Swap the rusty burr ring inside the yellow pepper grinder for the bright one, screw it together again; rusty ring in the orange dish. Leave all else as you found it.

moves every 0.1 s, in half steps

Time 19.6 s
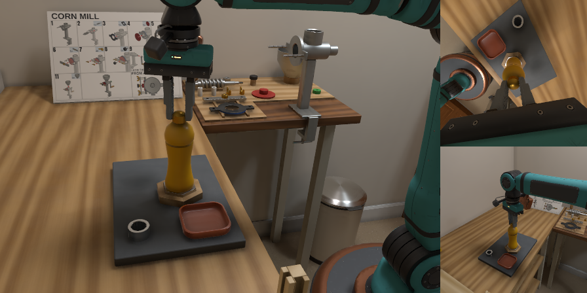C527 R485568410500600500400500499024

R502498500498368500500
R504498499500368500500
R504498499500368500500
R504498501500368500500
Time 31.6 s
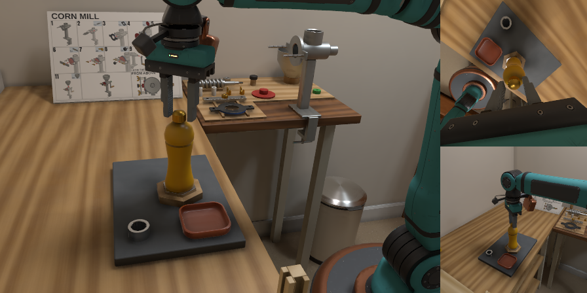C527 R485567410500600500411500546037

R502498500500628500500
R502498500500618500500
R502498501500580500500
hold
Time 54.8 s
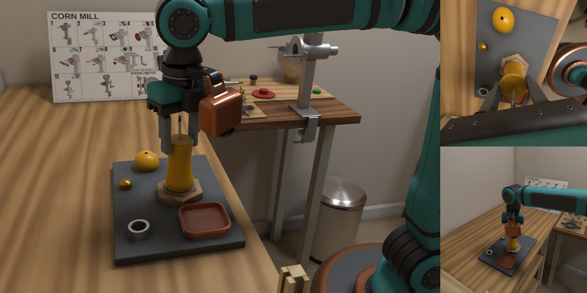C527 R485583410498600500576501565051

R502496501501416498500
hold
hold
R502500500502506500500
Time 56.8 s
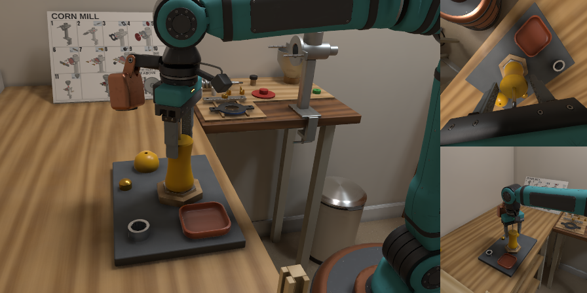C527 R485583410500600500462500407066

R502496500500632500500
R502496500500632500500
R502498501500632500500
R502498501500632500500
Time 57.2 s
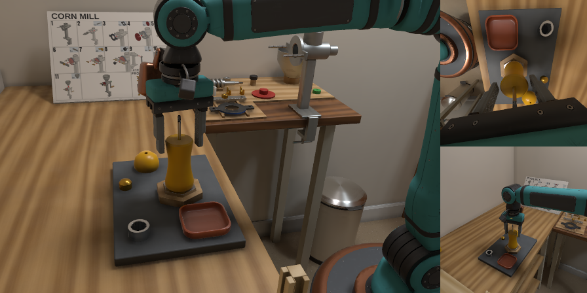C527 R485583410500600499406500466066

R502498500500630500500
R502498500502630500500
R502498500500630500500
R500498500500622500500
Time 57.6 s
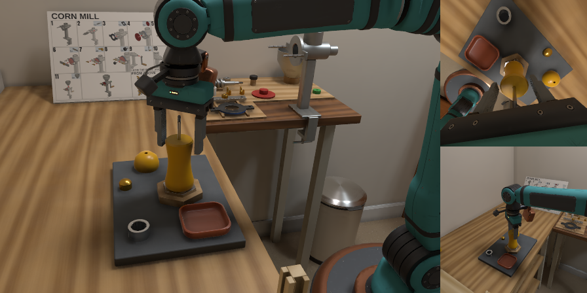C527 R485583410500600500407499536066

R500498502500584500500
hold
hold
R502496500500500500475
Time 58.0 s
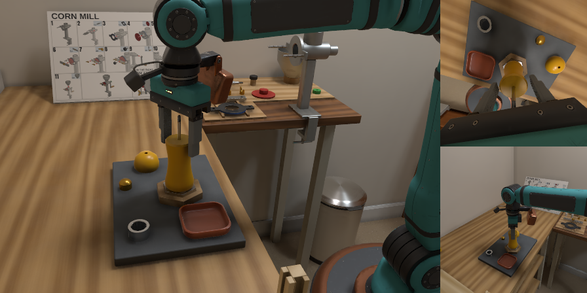C527 R485583410500600500426499568066

hold
hold
hold
hold
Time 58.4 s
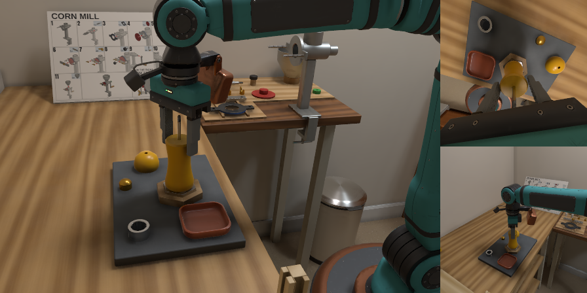C527 R485583410500600500426499567051

hold
hold
hold
hold
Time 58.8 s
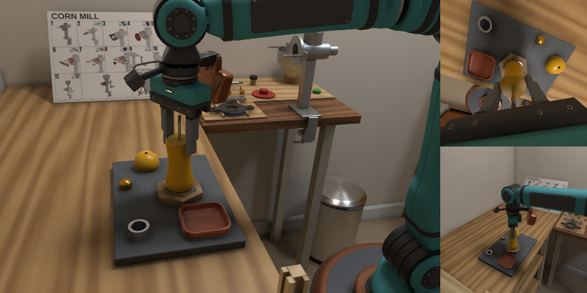C527 R485583410500600500426500567051

hold
R502498501500456500500
R502498501500412500500
R502498500500378500500
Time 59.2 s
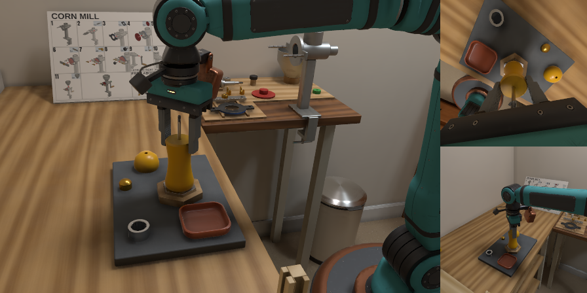C527 R485583410500600500408500539051

R504498499500370500500
R504498499500368500500
R504498499500368500500
R504498499500368500500
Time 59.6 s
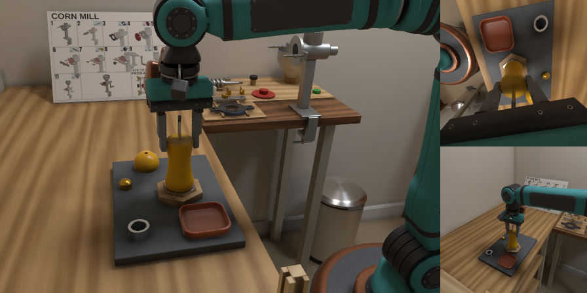C527 R485583410500600500409500459051

R504498501500368500500
R504498501500370500500
R502498501500370500500
R502498501500368500500
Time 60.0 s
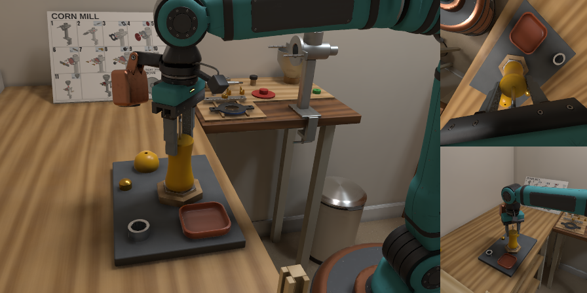C527 R485583410499600500459500409051

R502498501500368500500
R502498501500368500500
R502498500500368500500
R502498500500368500500
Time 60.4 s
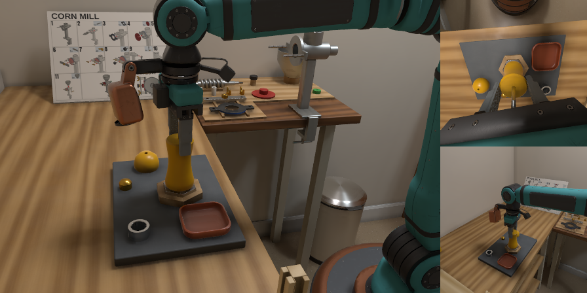C527 R485583410500600500549500413051

R502498500500368500500
R502498501500368500500
R502498501500368500500
R502498501500368500500
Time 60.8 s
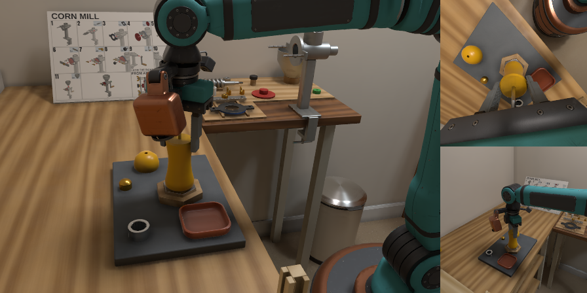C527 R485583410499600500595501468051

R502498501500368500500
R502498500500370500500
R502498500502370500500
R502498500502370500500
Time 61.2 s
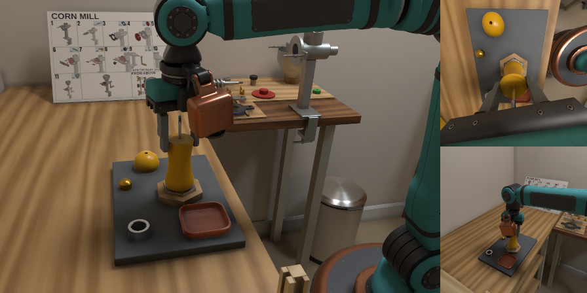C527 R485583410499600500583501556051

R502498501502378500515
R502498501500416500500
hold
R502498500500490500500
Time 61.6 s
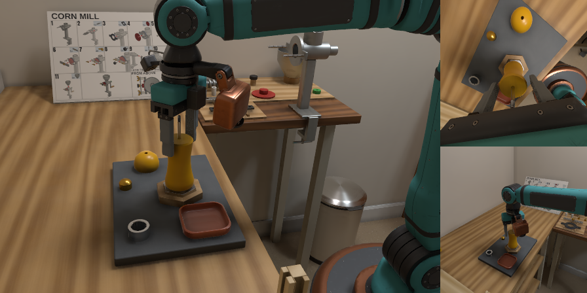C527 R485583410499600500548500588066

R502498500500506500500
R502498500500544500500
R502498501500588500500
R502498501500618500500
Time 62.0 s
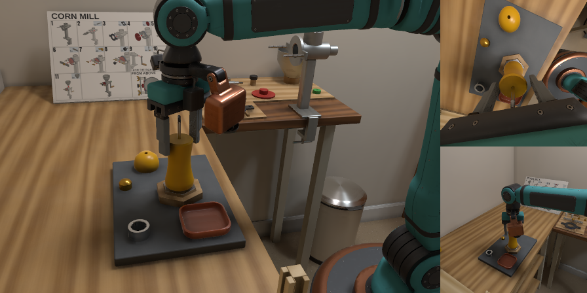C527 R485583410500600500567500574066

R502498501500630500500
R502496500500632500500
R502496500500632500500
R502498500498632500500
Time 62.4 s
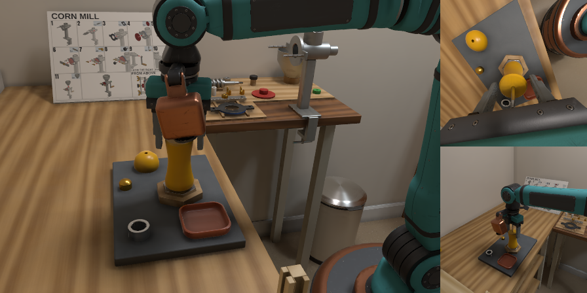C527 R485583410500600500600500491066

R502498501498632500500
R502498501500632500500
R502498501500632500500
R502498500500630500500
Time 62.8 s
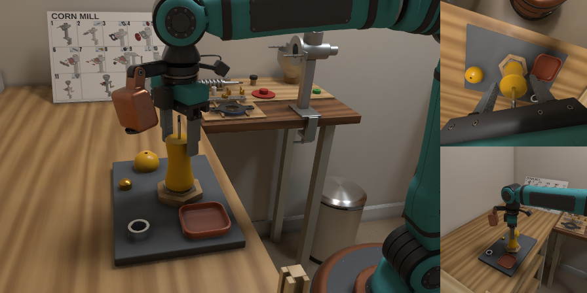C527 R485583410500600500560500420066

R502498500500630502500
R502496500500632502500
R502498500500632500500
R502498501500632500500
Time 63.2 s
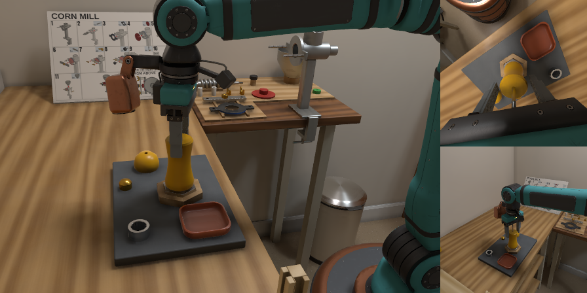C527 R485583410500600500492500400066

R502498501500632500500
R502498501500632500500
R502496500500632500500
R502498500500630500500
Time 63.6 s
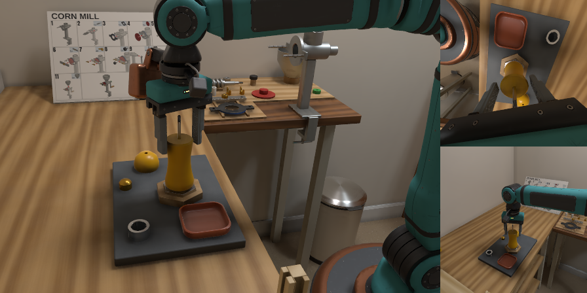C527 R485583410500600499415500447066

R502498500502630500500
R502498500500632500500
R502498500500632500500
R502498500500630500500
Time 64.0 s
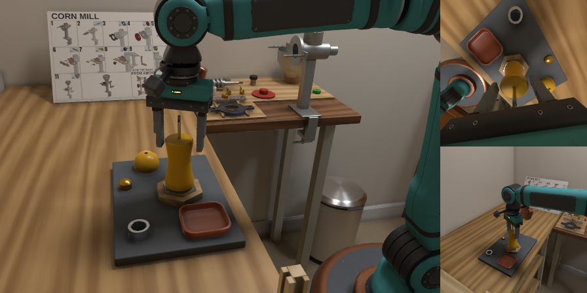C527 R485583410499600500404499527066

R502498501500620500500
R500496502500584500500
hold
hold
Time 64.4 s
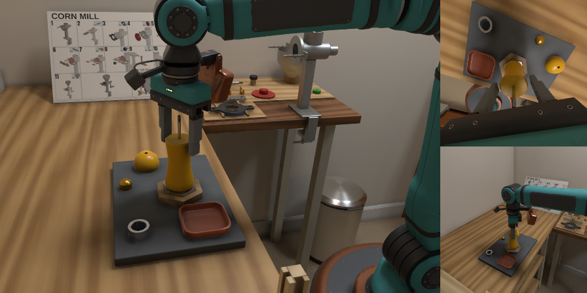C527 R485583410499600500426499568066

R502498500500500498475
hold
hold
hold
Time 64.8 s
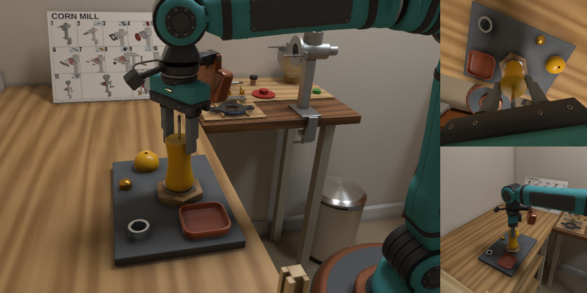C527 R485583410500600500426500568051

hold
hold
R502498500500456500500
R502498500500410500500
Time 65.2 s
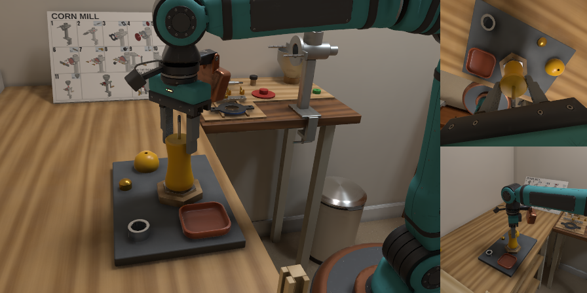C527 R485583410500600500422500563051

R502498500500378500500
R504498499500372500500
R504498499500370500500
R504498499500368500500
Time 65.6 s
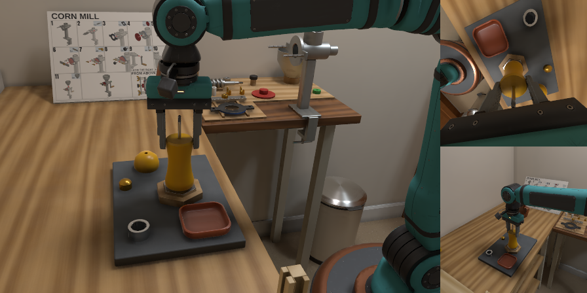C527 R485582410500600500402500479051

R504498499500368500500
R504498499500368500500
R502498501500368500500
R502498501500368500500
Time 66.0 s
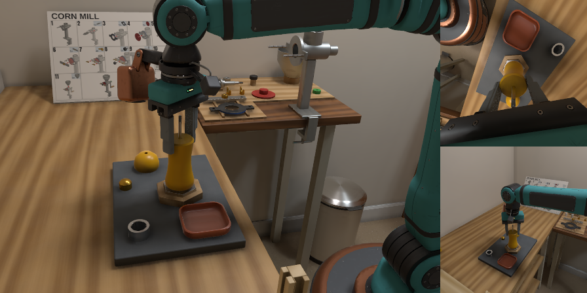C527 R485582410500600501450500414051

R502498501500368500500
R502498501500368500500
R502498500500368500500
R502498500500368498500
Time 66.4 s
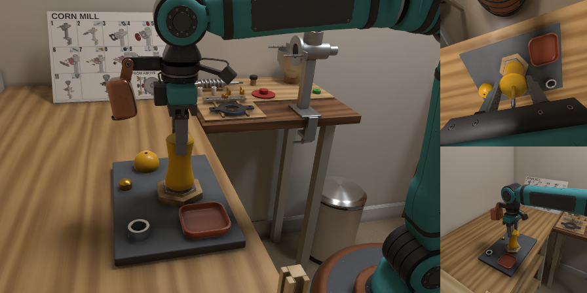C527 R485582410499600500520501402051

R502498501500368498500
R504498501500368498500
R504498501500368500500
R502498500500368500500
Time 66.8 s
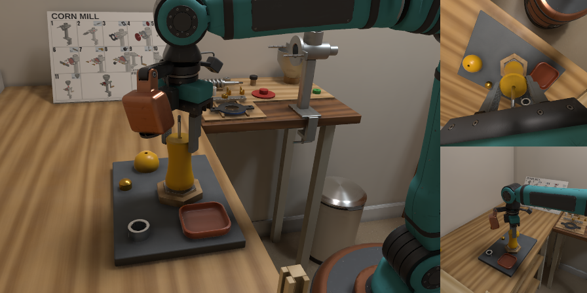C527 R485582410499600501591501458051

R502498500500370498500
R502498500500370498500
R502498501500368498500
R502498501500368500500
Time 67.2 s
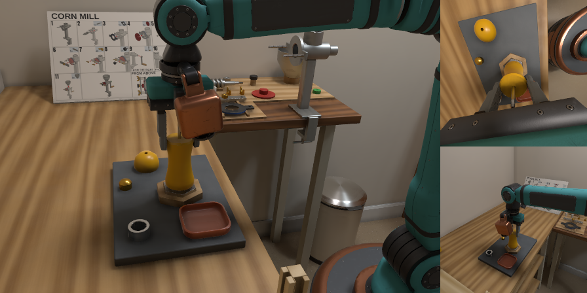C527 R485582410499600500596501529051

R502498501500370500500
R502498500502380500500
R502498500501416498500
hold
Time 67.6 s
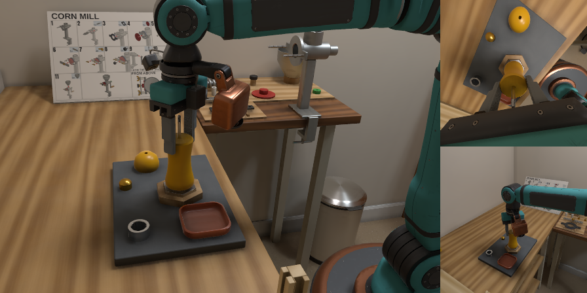C527 R485582410500600500549500587051

hold
hold
hold
R502490501
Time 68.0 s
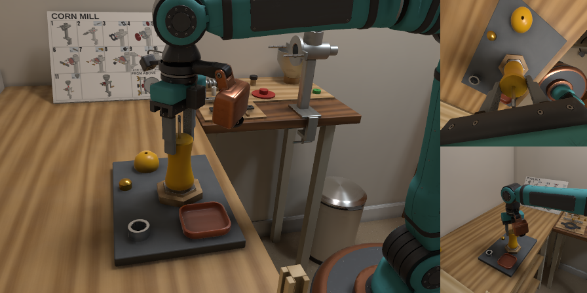C527 R485582410500600500548500588051

R502484501
R502480501
R502482501
hold
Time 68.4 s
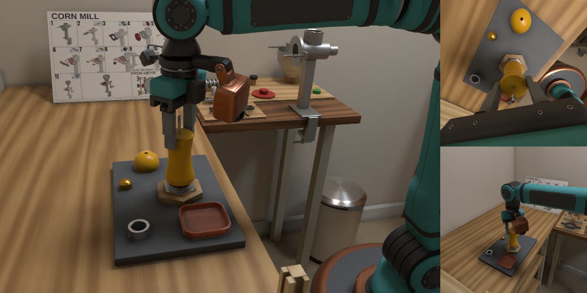C527 R485580410500600500548500588051

R502492500
hold
hold
hold
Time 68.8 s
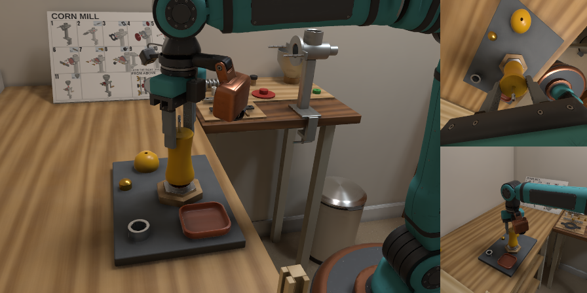C527 R485579410500600500548500588051

hold
hold
R502476501
R502452501499498502500
